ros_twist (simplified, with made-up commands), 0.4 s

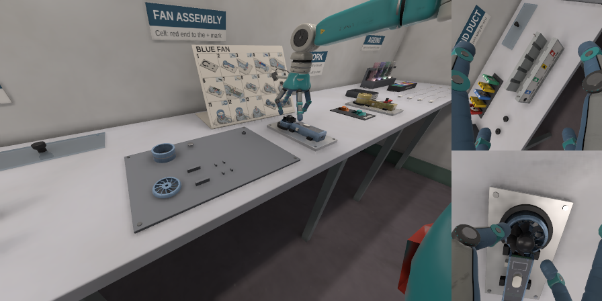R 453 -585 59, 1 1 -100, -67 -74 -1, 50, tips 0 -32 123, 96 0 109, 0 31 123, -96 0 109. L 268 372 369, 69 -37 -62, -46 -89 1, 126, tips 0 73 123, 73 0 123, 0 -73 123, -73 0 123. Base. Head -38 32. Camera 147 -55 247, 67 -53 -52, -62 -79 0

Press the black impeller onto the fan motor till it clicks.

right_twist: {linear: {x: -0.002, y: 0.001, z: 0.010}, angular: {x: -0.03, y: 0.01, z: 0.00}}
right_gripper: {position: 0.019}
right_thumb: {thumb_x: 0.000, thumb_y: 0.045, thumb_z: 0.000}
right_index: {index_x: 0.000, index_y: 0.000, index_z: 0.000}
right_middle: {middle_x: 0.000, middle_y: -0.043, middle_z: 0.001}
right_ring: {ring_x: 0.000, ring_y: 0.000, ring_z: 0.000}
left_twist: {linear: {x: 0.000, y: 0.000, z: 0.000}, angular: {x: 0.00, y: 0.00, z: 0.00}}
left_gripper: {position: 0.126}
left_thumb: {thumb_x: 0.000, thumb_y: 0.000, thumb_z: 0.000}
left_index: {index_x: 0.000, index_y: 0.000, index_z: 0.000}
left_middle: {middle_x: 0.000, middle_y: 0.000, middle_z: 0.000}
left_ring: {ring_x: 0.000, ring_y: 0.000, ring_z: 0.000}
cmd_vel: {linear: {x: 0.000, y: 0.000}, angular: {z: 0.000}}
head: {pan: 0.00, tilt: 0.00}
